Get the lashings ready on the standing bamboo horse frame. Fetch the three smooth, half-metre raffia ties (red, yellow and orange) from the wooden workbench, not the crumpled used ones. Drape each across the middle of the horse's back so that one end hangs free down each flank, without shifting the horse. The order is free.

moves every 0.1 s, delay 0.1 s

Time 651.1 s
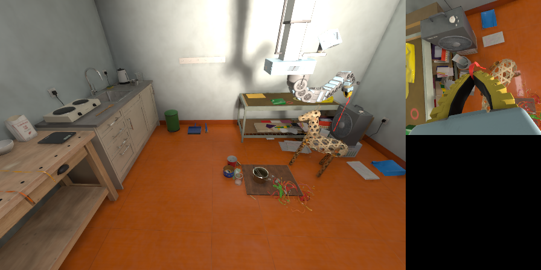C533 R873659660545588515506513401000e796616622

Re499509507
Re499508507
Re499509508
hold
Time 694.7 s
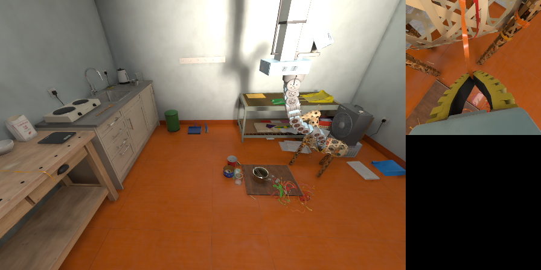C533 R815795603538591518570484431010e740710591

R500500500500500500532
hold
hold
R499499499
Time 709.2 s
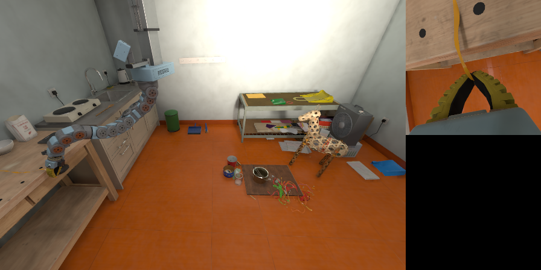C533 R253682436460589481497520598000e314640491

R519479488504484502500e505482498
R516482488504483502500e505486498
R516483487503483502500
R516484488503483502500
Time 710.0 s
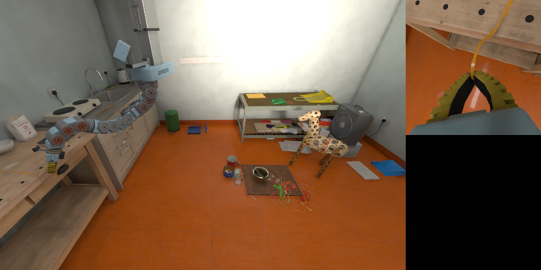C533 R268664425465589469449510586000e320629489

R513487492501487502500
R510491494501490502500
R506495496500494501500
R503497498500497500500
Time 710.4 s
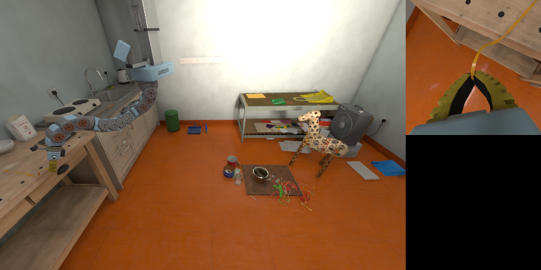C533 R273659422468588465434506575000e322625489

hold
hold
hold
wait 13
B499501503
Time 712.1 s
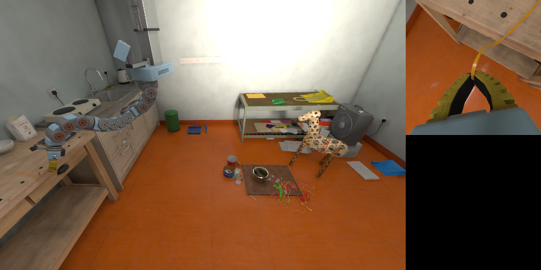C533 R274659422469588465433506574000e321624489

B499502507
R501500500 B499503511
B499504514
B498505518
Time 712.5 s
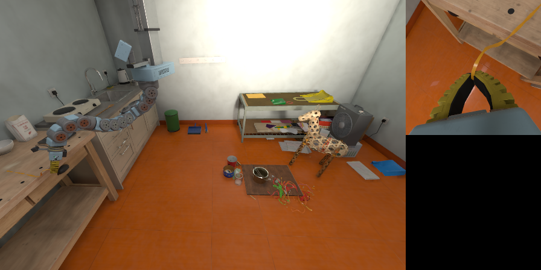C533 R280659418470588464431506572000e326624487

B497507521
B498509525
B497510529
B496511533
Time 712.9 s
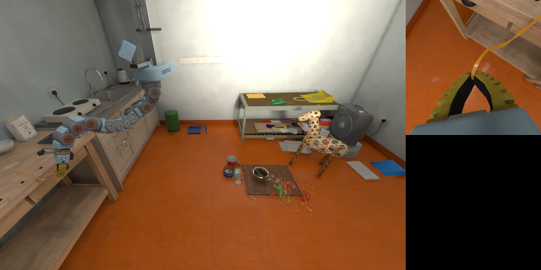C533 R299659409473588462426506567000e339624481

B497514536
B497517539
B496519542
B496522545
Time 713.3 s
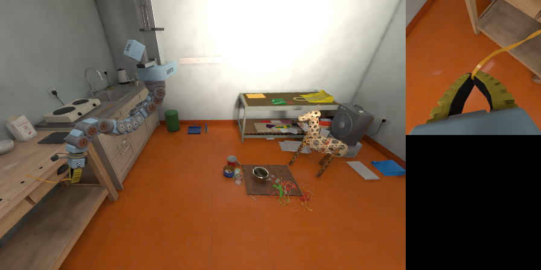C533 R330659397478588459418506557000e361624474

B497525548
B497528552
B498531555
B500535557
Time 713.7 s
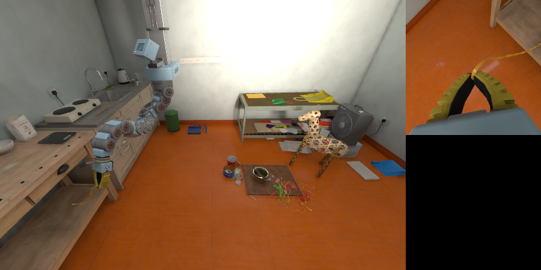C533 R375659386484588456410506544000e394624467

B501538560
B503541562
B506545565
B508549567
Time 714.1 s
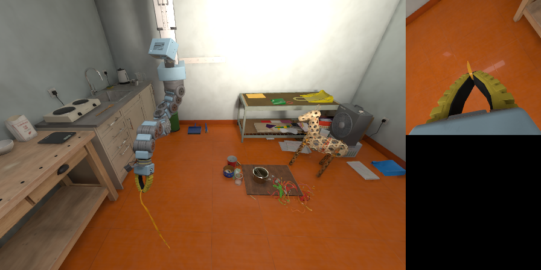C533 R427659380492588454404506528000e426624463

B511551569
B515554570
B519556572
B524558574
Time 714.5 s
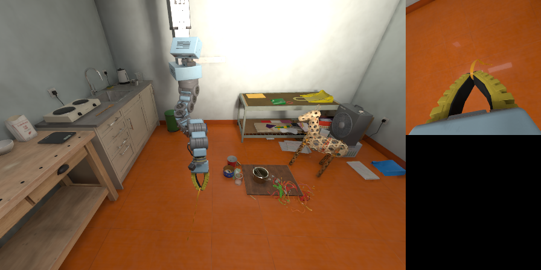C533 R498659381502588453400506507000e479624462

B528559575
B532559576
B537559578
B541558579
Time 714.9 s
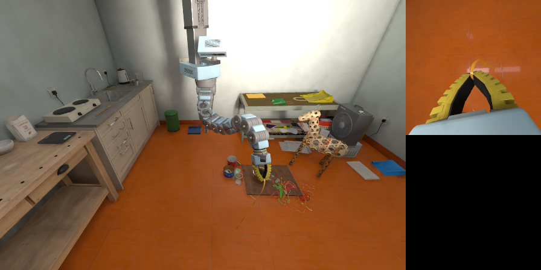C533 R577659393513588455401506484000e538624468

B546557579
B550555579
B554552579
B557549580
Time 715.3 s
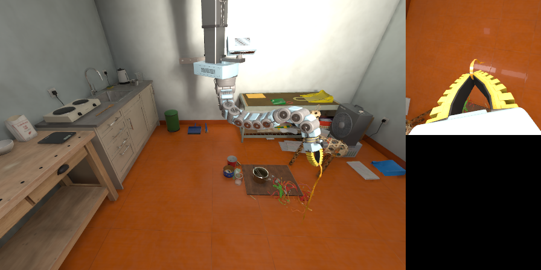C533 R665659421525588460410506458000e615624486

B559545580
B561540580
B563536580
B564532579
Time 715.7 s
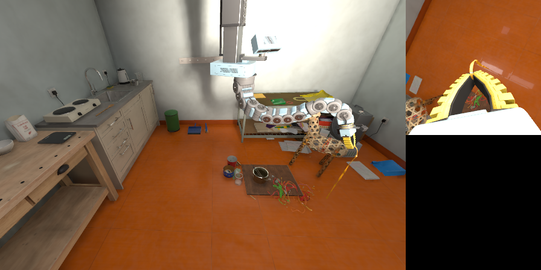C533 R736659458534588467423506437000e671624509

B563527577
B562522576
B561517575
R500500500 B559513574
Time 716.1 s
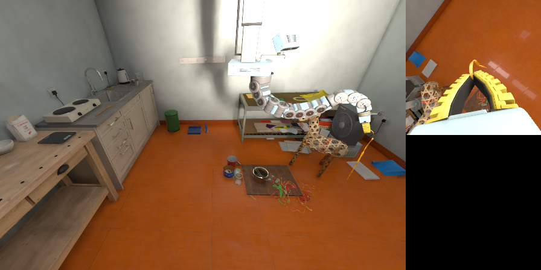C533 R792659501540588476440506420000e717624535

B557509573
B554505572
B551503570
B547500568
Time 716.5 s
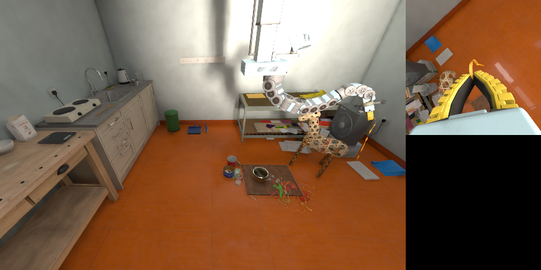C533 R831659546545588486459506409000e750624562

B543497565
B539495563
B535494560
B532493558
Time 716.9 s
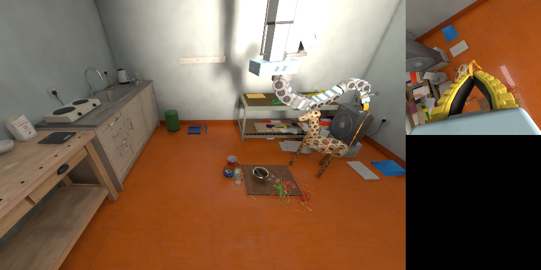C533 R851659583546588494476506403000e766624581

B528493556
B525493553
B522492550
B519492547
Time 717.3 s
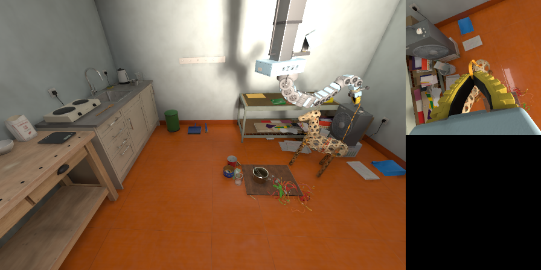C533 R861659623547588503494506400000e779624609

B516493543
B513493540
B511494537
B509495534
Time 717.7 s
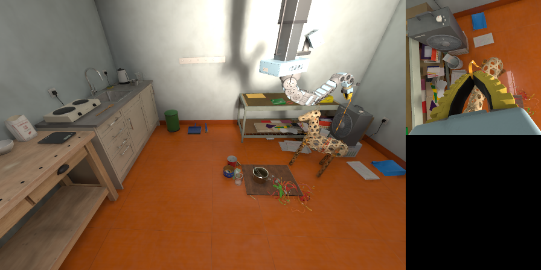C533 R861659649546588508507506400000e782624626

B507495530
B506496526
B506497523
B504497519
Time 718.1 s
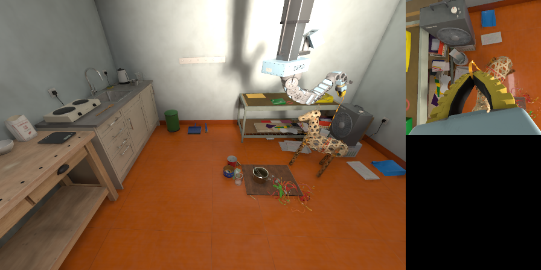C533 R859659665545588512514506401000e782624634

B503497515
B502498512
B501499508
B501500504
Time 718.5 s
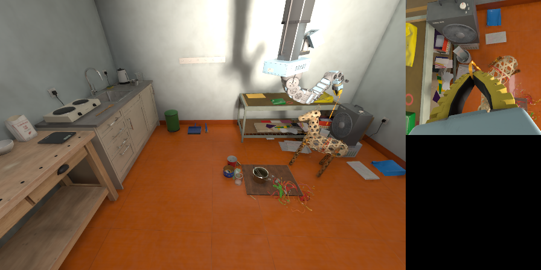C533 R856659674545588514519506402000e781624641

hold
hold
hold
hold
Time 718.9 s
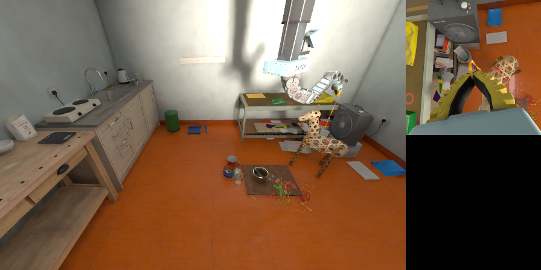C533 R856659674545588514519506402000e781624641

hold
hold
hold
hold
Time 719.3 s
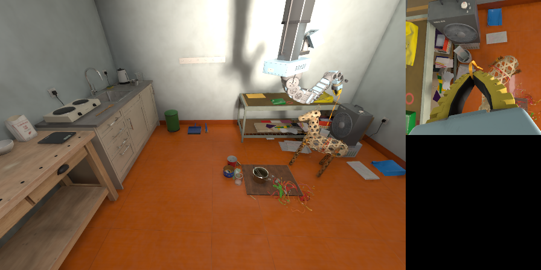C533 R856659674545588514519506402000e781624641

hold
hold
hold
hold
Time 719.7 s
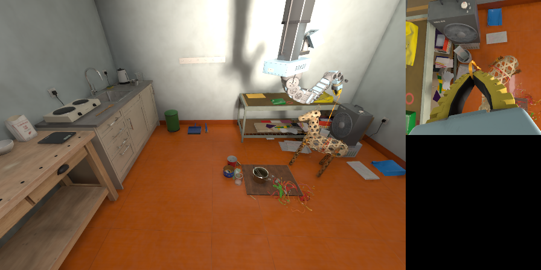C533 R856659674545588514519506402000e781624641

hold
hold
hold
hold
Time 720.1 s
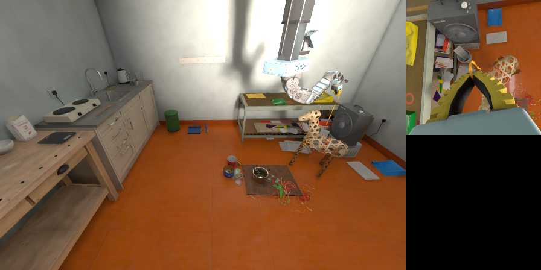C533 R856659674545588514519506402000e781624641

hold
hold
hold
hold
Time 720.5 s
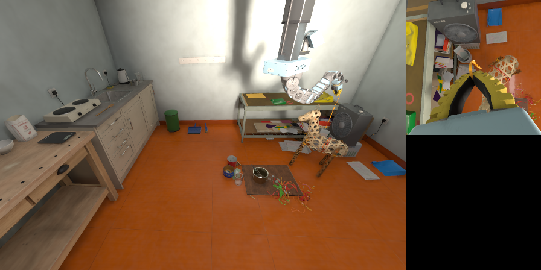C533 R856659674545588514519506402000e781624641

hold
hold
hold
hold
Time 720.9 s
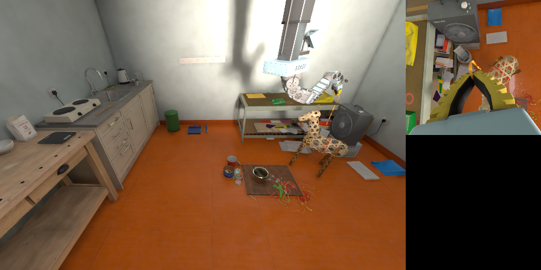C533 R856659674545588514519506402000e781624641

hold
hold
hold
hold
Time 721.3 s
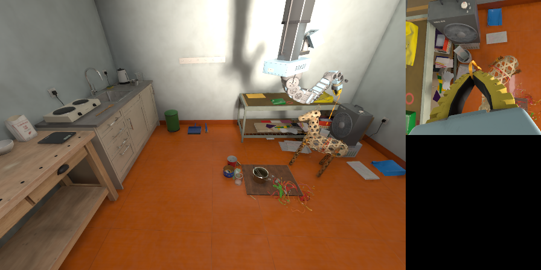C533 R856659674545588514519506402000e781624641

hold
hold
R504501494498499499500
R509504487496497499500
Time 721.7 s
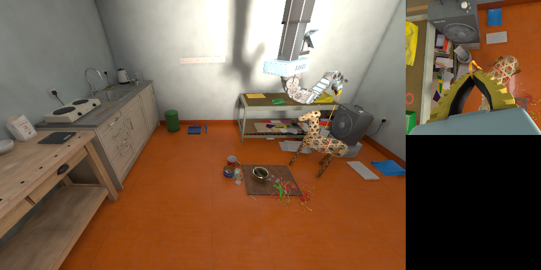C533 R857659674545588513520505402000e781624641

R513508480494494499500
R515511475492490498500
R514517477492487497500
R511524482492485497500
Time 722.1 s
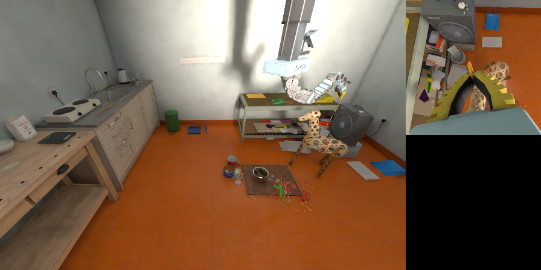C533 R863664664546588510533493406000e784625634

R507532487493484498500
R505539490494483498500e500519483
R503546492495483498500e500521482
R501550492496484498500
